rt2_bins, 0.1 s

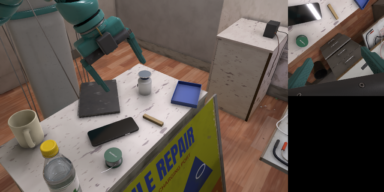R 750 -16 1066, 24 36 -90, 8 92 39, 103. Camera 1159 -260 1363, -63 47 -62, 61 80 -1

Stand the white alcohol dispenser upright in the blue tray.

0 128 136 124 132 133 115 28
